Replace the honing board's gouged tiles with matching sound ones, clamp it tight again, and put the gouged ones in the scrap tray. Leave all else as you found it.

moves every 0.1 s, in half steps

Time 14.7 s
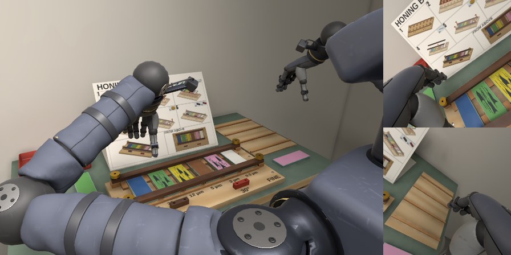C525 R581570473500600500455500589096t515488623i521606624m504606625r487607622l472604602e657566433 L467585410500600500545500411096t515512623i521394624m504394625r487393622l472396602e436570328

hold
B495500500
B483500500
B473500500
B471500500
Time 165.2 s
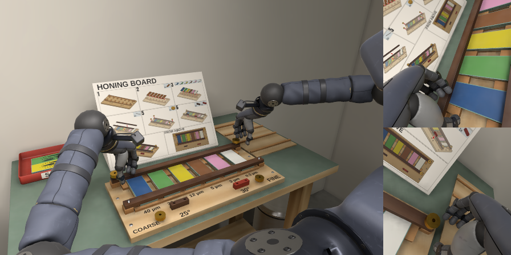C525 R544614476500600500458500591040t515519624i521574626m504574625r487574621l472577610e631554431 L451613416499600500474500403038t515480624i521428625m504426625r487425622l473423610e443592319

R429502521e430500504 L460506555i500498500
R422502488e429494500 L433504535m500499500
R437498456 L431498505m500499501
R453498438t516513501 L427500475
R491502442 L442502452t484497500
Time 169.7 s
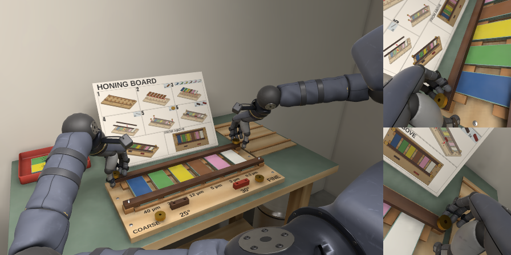C525 R542615471500600500457500590043t516519625i522580626m504576625r487575622l472577610e631552430 L447614413500600500475500403042t514481624i521425625m503422626r487421622l473423610e442592315

R491498552i498493499m500498500 L531498547i500502500m501505499r501505500
R447502539i499499500r500501500 L485504560i500499500m500501500r500502500
R427504509 L447506549
R428500477 L430500525i500499500m500499500
R445498447t510508500e458488496 L431496493
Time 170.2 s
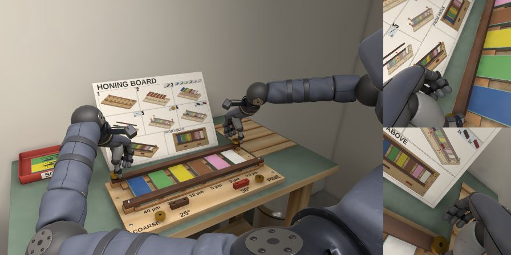C525 R533614477501600499457501591051t504508624i520574626m504574625r488575622l472577610e620554431 L444614424501600499474499404041t527483624i521426625m504426625r488426622l473423610e445591328

R464498436t514514500 L431500464t490498500
R506502445t504506500i501500500 L454502445t485496500
R546500464t500501500 L508502441t492497499
R576498497 L556496455t497499500
R583500524e567500496 L582496473t499500500
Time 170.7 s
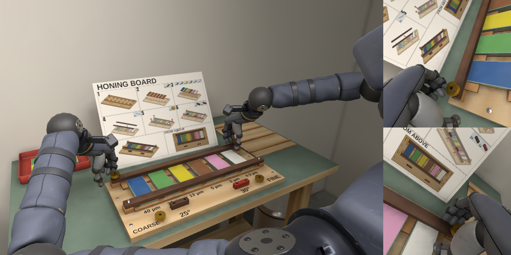C525 R534614466499600501456499590041t516520624i521574626m505579626r488583622l472577610e626551431 L438614413500600501476500403046t514480624i518413626m504425625r488426622l473423610e442592316

R568500547t499499500r499490499 L585496499i502514499e499498498
R541498555m499491498r500497500 L571496522i501509499m502511498e505500527
R492498546i498494499m500498500 L530496542i500502500m501505499
R450502531r500501500 L483504551i501499500m500501500
R427504504i499500500 L447504542i500498501
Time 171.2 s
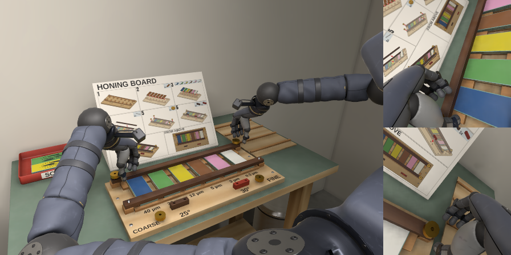C525 R539614478500600500458500591039t515519624i521574625m504574625r488574622l472577610e626553431 L450614420500600500474500403039t515481624i521427625m504427625r488425622l473423610e444592323

R430500475i500501500 L430502522
R445498450t509506500e455488496 L432496497
R469500448t509510500 L434498480
R506502458t502503500 L459502485t489494499
R543500474 L491500495t497498500
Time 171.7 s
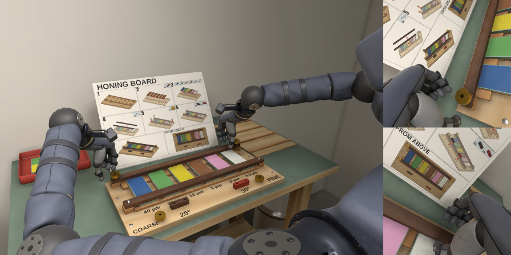C525 R528614468500600500457500590039t516520624i521575625m504574625r487575622l472577610e619551430 L434614420500600500474500403041t516482624i521426626m504426625r488426622l473423610e444590324

R571498500t498499500 Lt500499500
R576500525
R561504545r500493499e543504498 L502498499
R540504550m499492498r500498500 Lt501500500
R517498536i499495499m500498499
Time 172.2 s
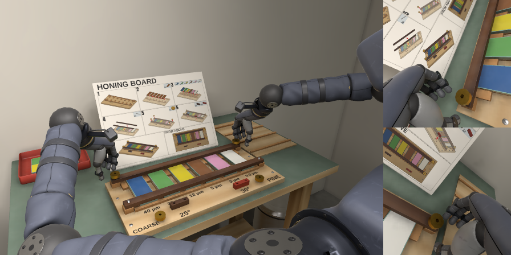C525 R543614473500600500457500590041t515519624i521576625m504575626r488574621l472577610e631552430 L434614420500600500474500403039t515480624i521426626m504426625r488426622l473423610e444590325

R503500513i500498500m499500500r500501500
Ri500499500m500501500
L499500498
hold
hold
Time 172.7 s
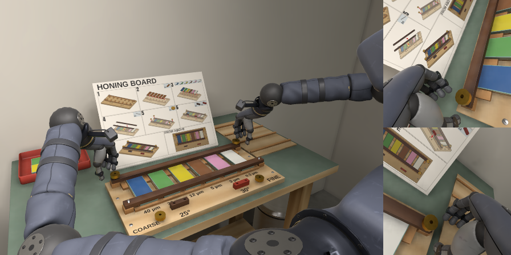C525 R544614476500600500458500591040t515519624i521574625m504574625r488575621l472577610e631552430 L435614420500600500474500403039t515480624i521426626m504426625r488426622l473423610e444590325

R497500500 L499500498
L497502497
hold
hold
hold
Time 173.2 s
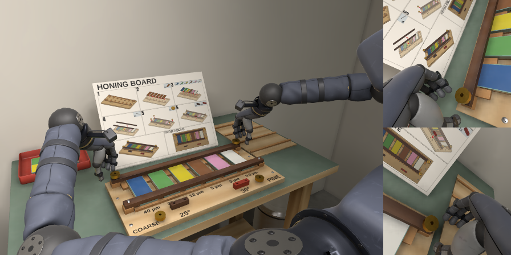C525 R544614476500600500458500591040t515519624i521574625m504574625r488575621l472577610e631552430 L434614419500600500474500403039t515480624i521426626m504426625r488426622l473423610e444590324

R476498509 L512500477
R450498516 L526500457
R432500497 L548500457
R430500473 L568502472
R443498451t510507500e455490496 L573502496i501509499m501502500
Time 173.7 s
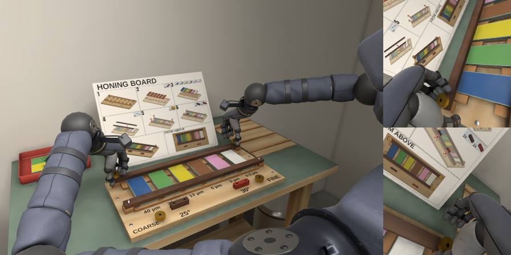C525 R530614474500600500457500590045t511514624i521574625m504574625r488575621l472577610e620553431 L446614413499600501474500403042t515480624i521425626m503422626r486422622l473423610e442592315

R469498445t510512500e481484495 L555502516m502508499r500501500
R511500454t502503500e516486497 L522502536i500501500r501504500
R546500474 L488498552m500501500r500501500
R568500503 L456500544i500499500m500499500
R573502528 L434498527
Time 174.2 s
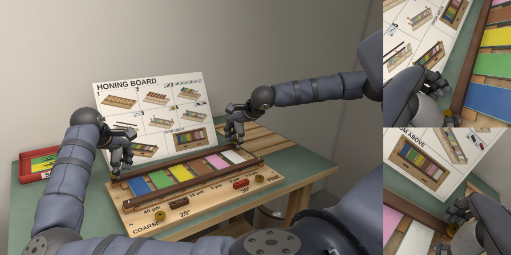C525 R536613467499600501456499590043t516520624i521574625m506581626r488578622l472577610e625550430 L444614422501600499474499403040t522482624i521426625m504426625r487426622l473423610e444592325

R564506545m499497500r499494500 L433498499e498484504
R542506556i499499500m498491499r500498500 L442498478t490498500
R499504548i498494500 L479500463t493496500
R456500529i500499500m500499500 L515502453t498499500
R429498497e430496501 L545500454
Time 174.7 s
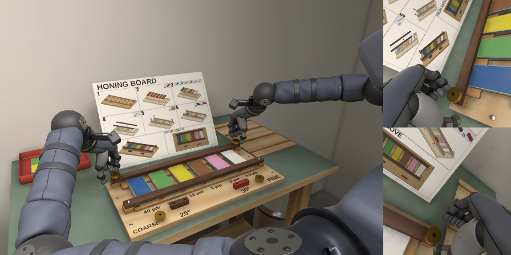C525 R539614478500600500458500591039t515519624i521574626m503574625r488574622l472577610e626553431 L437614415500600500474500403041t514481624i521423626m504425625r487426622l473423610e442591319

R429498471m501501500r500501500e435490497 L566500470
R442496452m500501500 L571502495i500508500
R466496445t509511500 L555502516m501508499
R510500455t502503500 L524506538i500501500
R546500474 L487498550m500501500
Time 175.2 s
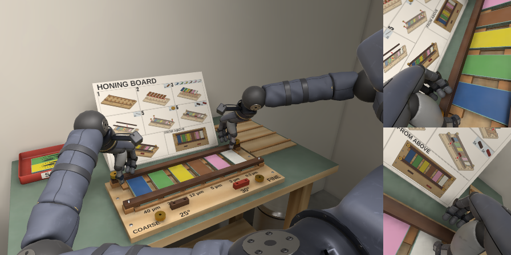C525 R530614466500600501457500590039t516520624i521574625m504574625r488575622l472577610e618551430 L449614417500600500474500403039t514481624i521427626m504426625r487425622l473423610e443592319

R568500503t499499500 L456498544
R574502526e563498497 L437498527i500499500m500499500
R566508547r499494500 L433498499
R544506555m499490498r500498500 L445498484
R528508542m500495499 L471500488
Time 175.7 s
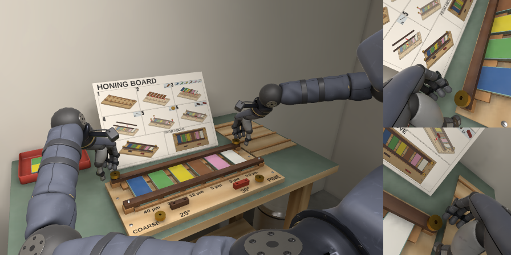C525 R544614475500600500457500590040t515520624i521575625m504574625r487574622l472577610e631551430 L435614420500600500474500403041t515481624i521426625m504426625r487425622l473423610e444591325

Rm500499500 L492500496
L496500495
R496498498
Rm500501500
R498500501 L499500498
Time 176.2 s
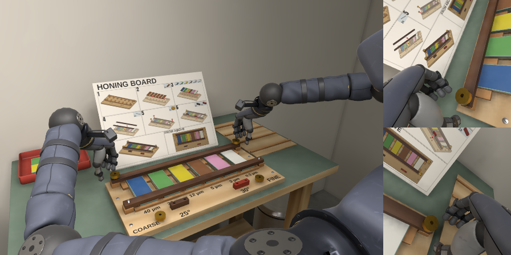C525 R544614476500600500458500591040t515519624i521574625m504574625r488574622l472577610e631552430 L434614419500600500474500403040t515481624i521426625m504426625r487425622l473423610e444591325

R500492500 L500490497
R500476497 L502474499
R503470479 L518468487500494500500
R507478450500498500500 L546478464500486500500
R508486420500496500500e525478489 L570490441500480500500e482500423
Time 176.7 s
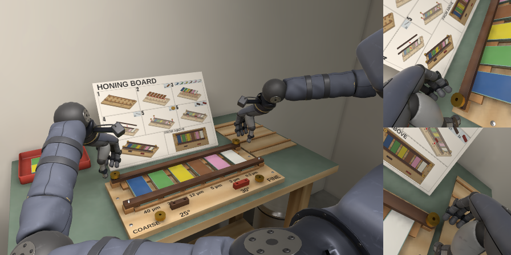C525 R544609469500600500457500590040t515519624i521574625m504575625r488574622l472577610e633549429 L441609414500600500481500402040t515481624i521426625m504425625r487425622l473423610e443590320

R511494394500494500500e527476488 L586496425500476500500
R512498383500494500500 L596498419500474500500
R513500382499494498500 L599500419499472498500
R513502385499494498500e506482492 L598500420499472498500
R511500386499494498500e499480493 L595500423499472498500
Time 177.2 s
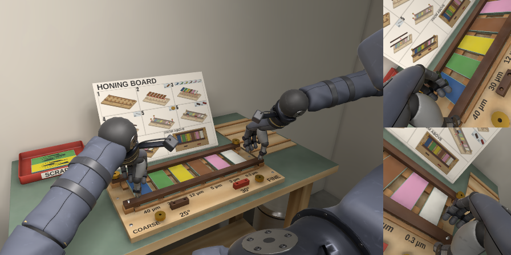C525 R547609441500600501452499588040t515519624i521574625m504575625r488574622l472577610e639544426 L464609395499600500503500400040t515481624i521426625m504425625r487425622l473423610e440587299

R509508401e493486498 L581506432499476498500
R506520430497498500500e486496502 L561518449499484498500
R503528461497498500500 L536528472499490498500
R501532486499498498500 L515532490
R500524497 L503524497
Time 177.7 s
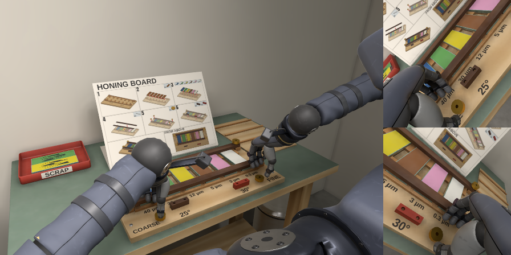C525 R549614424500600500450500587040t515519624i521574625m504575625r488574622l472577610e636543427 L478614383500600500517500402040t515481624i521426625m504425625r487425622l473423610e440587293

L500510500
hold
R500500500
hold
R498506501 L498508501
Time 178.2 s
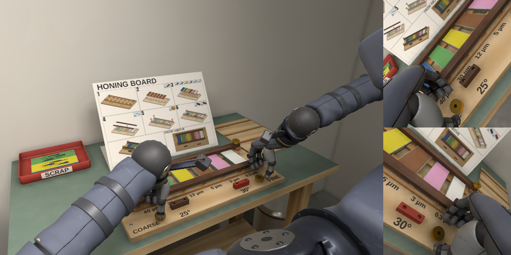C525 R549615424500600500450500587040t515519624i521574625m504575625r488574622l472577610e635544427 L478615383500600500517500401040t515481624i521426625m504425625r487425622l473423610e440587293

R498518501 L500520500
R500528503 L500528500
R501530502 L501528502
R500520500 L501520502
L500508500
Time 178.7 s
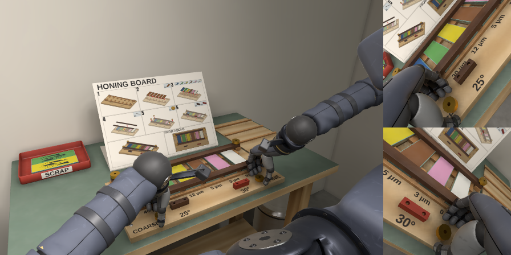C525 R548621425501600500450500586040t515519624i521574625m504575625r488574622l472577610e634548429 L478621383500600499517499401040t515481624i521426625m504425625r487425622l473423610e440589291

R502502499
hold
R500500500
Rt500504500i500495500m500495500r500495500l500497500 Lt500495500i500505500m500505500r500505500l500503500
hold
Rt500504500i500495500m500495500r500495500l500497499 Lt500495500i500506500m500505500r500505500l500503500
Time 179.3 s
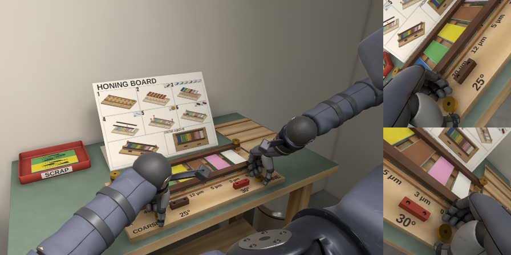C525 R548622425501600500450500587036t515521624i521572625m504572625r488572622l472576610e634548429 L478621383500600500517500401036t515479624i521428626m504428625r487428622l473425610e440589291

Rt499504500i500495500m500495500r500495500l500496500 Lt500496500i500506500m500505500r500505500l500504500
Ri500495500m500495500r500495500l500495500 Lt500496500i500506500m500505500r500505500
Rt500504500i500495500m500495500r500495500l500495500 Lt500496500i500506500m500505500r500505500l500504500
Rt500504500i500495500m500495500r500495500l500495500 Lt500495500i500506500m500505500r500505500l500505500
Rt500504500i500495500m500495500r500495500l500495500 Lt500501500i500501500m500505500r500505500l500505500
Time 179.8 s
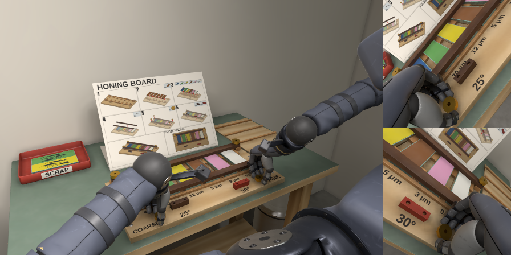C525 R548622425500600500450500587024t515526624i521564625m504565625r488564622l472569609e634548429 L478621383500600500517500401023t515474625i521435626m504435625r487436622l472430610e441589291

Rt500499500i500499500m500495500r500495500l500495500 Lm500506500r500505500l500506500
Rt500505499i500497499m500499499r500496500l500493500 Lt501494498i500505498m500501499r500506500l500509500
Rt501512497i499495498m500499499 Lt501487497i500508498m500500499r500504500
Rt501515496i499494498 Li500506499
R500492500t501511498i500495499m500498499 L500494500i499507499m500502499
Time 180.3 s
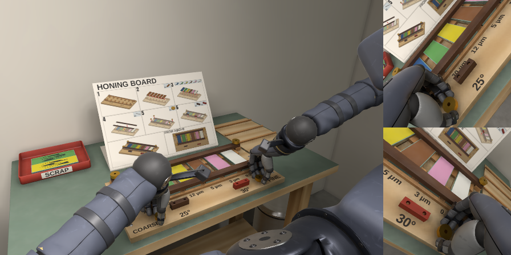C525 R548622425501600500450500587020t515528624i521563625m504563626r488558622l472560609e634548429 L478621383500600500517500401021t515473624i522437626m504437626r487443622l472441610e441589291

R500478500t501510498i500493499m500496499r500499500l501499500 L500484500t501489498i499508498
R501460504500496500500i500492498e517476489 L498470501500498500500
R503446510500488500500m501495498e531472484 L496458501500496500500
R505450522500472500500t501511497e550486484 L485456504500490500500t502489497
R507470533500456500500e561510488 L472462510501478502500t502488497i499509497m500503499
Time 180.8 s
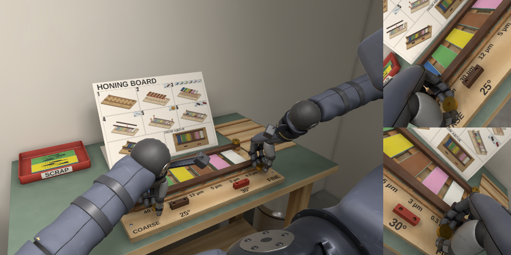C525 R549612426501600500444500583020t515528624i521563626m504563626r488557622l473559609e640544426 L477614383500600500519500402020t514472625i521437626m504437625r487443622l472442610e440587294

R509490542500444500500t501512497e565524490 L462474517500470500500
R510498546498440501500t501513496e558528491 L456488519500468500500
R509500548500440503500t502514496i499492497m500495498e546528493 L452498517500468500500
R509500545501440502500 L453500516500466500500
R509500542500444500500 L456500516500468500500
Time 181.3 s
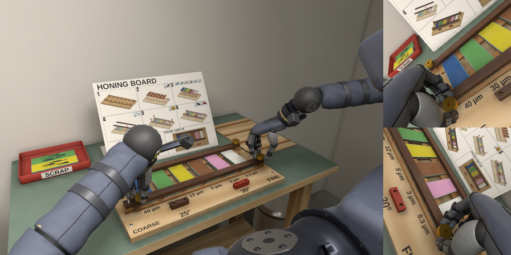C525 R551610439500600500408500539019t515528624i521563625m504563625r488557622l473559609e653550424 L464610388501600500549500413020t515472624i521436626m504437625r487443622l472442610e440587299

R507498539500450500500 L458500515501470502500t501487497i500510497
R506504529501460502500 L466504513500476503500
R504510517501474502500 L478508508498484501500m501504499
R504510507 L490510503500492500500t501488497
R501504502502496499500 L497506500
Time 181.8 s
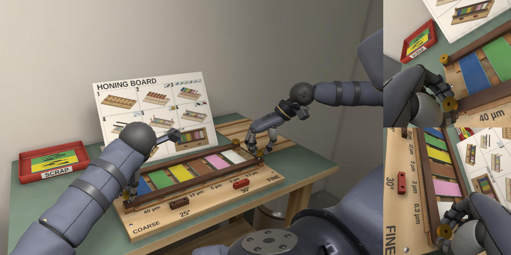C525 R553612446500600500400500510019t515528624i521563625m504563625r488557622l473559609e654557425 L457612391500600500564500423020t514472624i522437626m504437626r487443622l472442610e440589302

hold
hold
Lt502487496m500504498
hold
R502502499 Lt502486496i499510497
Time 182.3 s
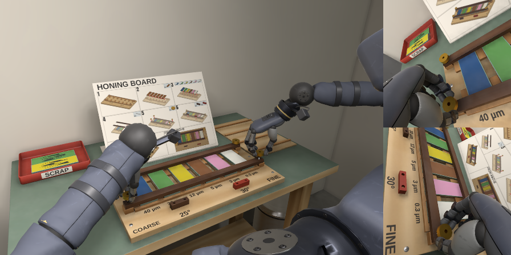C525 R553612446500600500400500509019t515528624i521563625m504563625r488557622l473559609e653557425 L457612391500600500564500423020t515472624i522437626m504437625r487443622l472442610e440589302

R502504499 L500502500
R502508499 L500506500
R500510500 L500510500i499511496
R500510500 L500510500
R500506500500508500500 L500508500500508500500
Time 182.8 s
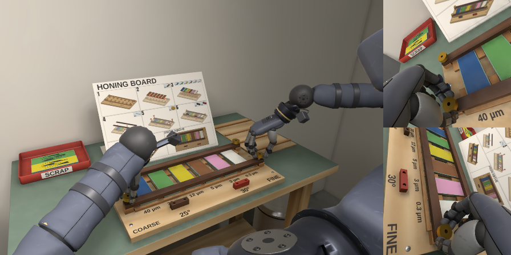C525 R553614445500600500400500509019t516529624i521563625m504563625r488557622l473559609e653558425 L457614391500600500564500423020t515472624i521437626m504437625r487443622l472442610e440589301

R500502500500522500500e502484496 L502502499500522500500
R500502500500536500500 L502502499500538500500
R500502500500550500500 L502502499500550500500
R500502500500558500500 L502502499500556500500
R500502500500560500500 L500502500500560500500
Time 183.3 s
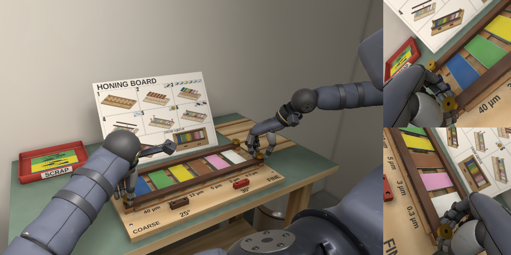C525 R552614445500600500410500544019t515529624i521563625m504563625r488557622l473559609e653552424 L457614391500600500533500406019t515472624i521437625m504437625r487443622l472442610e440587294

R500502500500560500500t500513497e477472501 L502502499500560500500
R500502500499560498500 L502502499499560498500
R500502500499556498500 L500502500499556498500
R501502502500548500500 L500502500500548500500
R501498502500534500500 L502498499500534500500
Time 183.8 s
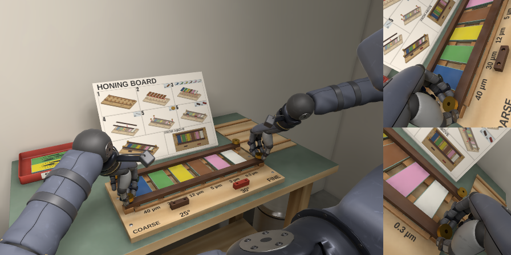C525 R552614446500600500440500580019t514529624i521563625m504564625r488557622l473559609e646547425 L457614391500600500485500401019t516472624i521437625m504437625r487443622l472442610e440587292

R501494502500516500500 L502494499500516500500
R501492502 L500492500
hold
R502494499500500500500 Lt499486496i499511497
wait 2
R502498499 L502498499
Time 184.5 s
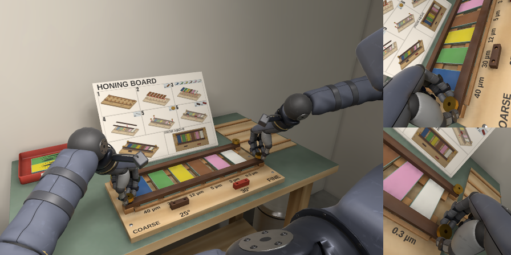C525 R552614446500600500450500587019t515529624i521563625m504564625r488557622l473559609e644546426 L457613391500600500474500403020t516472624i521437626m504437625r487443622l472442610e440587292

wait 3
R502498499 L502498499
hold
hold
Rt502513497m500493498
Rt501509498i500494499m500495499 Lt499490498i499508498m500503499
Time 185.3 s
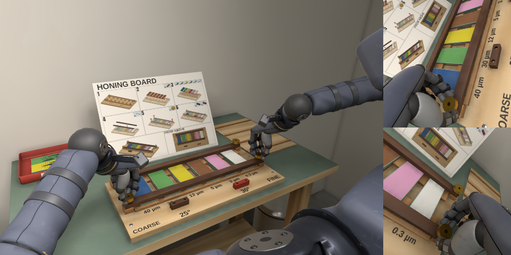C525 R552614446500600500450500587019t515529624i521563625m504564626r488557622l473559609e644547426 L457614391500600500474500403020t515472624i521437626m504437625r487443622l472442610e440587292

Rt500503500i500498500m500499500 Lt500497500i500502500m500501500
Rt500499500i500501500m500501500r500501500l500501500 Lt500501500i500499500m500499500r500499500l500499500
Rt500498500i500502500m500502500r500503500l500503500 Lt500502500i500498500m500498500r500497500l500497500
Rt500497499i500503499m500503499r500504500l500504500 Lt500503499i500497499m500496499r500496500l500496500
R500500500t500496499i500504499m500505499r500506500l500506500 Lt500504500i500495500m500495500r500494500l500494500
Rt500492500i499510500m500509500r500511500l500512500 Lt500508500i500491500m500491500r500484500l500487500
